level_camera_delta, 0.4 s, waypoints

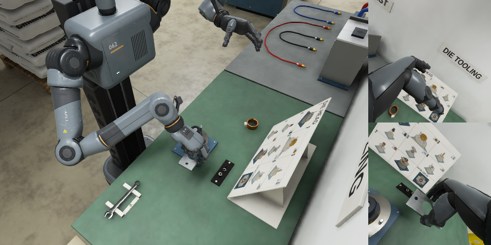R 15 769 519, 2 100 -3, 85 -3 -53, 50, tips 16 12 124, 26 79 125, 6 78 125, -13 42 57. L 190 514 808, 0 27 -96, -100 3 1, 96, tips 17 13 122, 29 -106 123, 6 -107 125, -18 -107 121. Base. Camera 918, -2 76 65, 100 3 0

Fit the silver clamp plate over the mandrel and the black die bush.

R509473629500504501485t502524496i499489499m500488497r500499500 L500500500 B500500500
